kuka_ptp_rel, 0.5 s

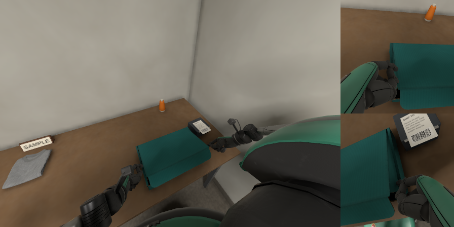R joints 37 95 -90 99 153 -29 -3, 270 -383 118, -15 82 -55, 74 -28 -61, 0, tips 28 81 91, 28 109 123, 5 40 64, -10 38 59, -22 38 55. L joints 36 49 -85 134 8 -62 122, 277 -20 176, -8 -65 -76, -94 -19 27, 0, tips 28 -84 88, 29 -110 121, 6 -40 64, -10 -38 59, -22 -38 55. Torso joints 421. Base. Head -26 41. Camera 78 -36 688, 67 -33 -66, -43 -90 0

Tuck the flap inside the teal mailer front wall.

R: PTP_REL {A1 0.00, A2 0.10, A3 0.05, A4 0.13, A5 -0.10, A6 0.02, A7 0.12}
L: PTP_REL {A1 5.66, A2 -6.98, A3 -1.55, A4 -1.50, A5 3.58, A6 -9.30, A7 -9.73}
